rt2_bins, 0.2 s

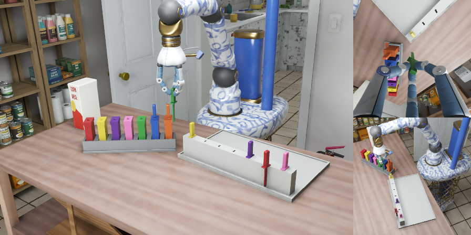R 541 73 1221, 0 -1 -100, 98 20 0, 9, tips 0 -13 146, 12 7 146, -9 5 146. Base. Camera 1478 784 1611, -74 -55 -38, -59 81 -4

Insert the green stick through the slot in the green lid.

0 134 91 133 128 128 156 255 128 128 128 128 128 128 128 128 128 128 128 128
